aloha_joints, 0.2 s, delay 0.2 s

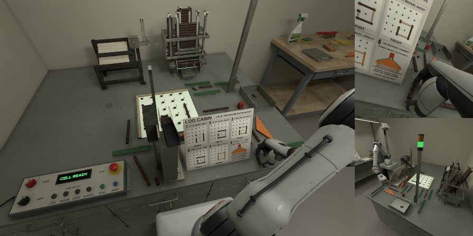R joints 70 38 115 60 45 -128, 371 -398 822, 4 21 -98, 98 -21 0, 29, tips 21 32 176, 21 101 178, 9 62 105, -14 57 94, -31 55 85. Torso joints 575. Base. Head -12 47. Camera 18 138 1642, 67 -14 -73, -21 -98 0
[1.214, 0.663, 2.000, 1.041, 0.791, -2.226, 0.21, 0.021, 0.032, 0.176, 0.021, 0.101, 0.178, 0.009, 0.062, 0.105, -0.014, 0.057, 0.094, -0.031, 0.055, 0.085, 0.575, 0.000, 0.000, 0.000, -0.208, 0.821]

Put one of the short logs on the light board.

[1.212, 0.663, 2.000, 1.043, 0.790, -2.227, 0.15, 0.021, 0.038, 0.176, 0.021, 0.094, 0.178, 0.009, 0.062, 0.105, -0.015, 0.057, 0.094, -0.030, 0.055, 0.085, 0.575, 0.000, 0.000, 0.000, -0.205, 0.819]
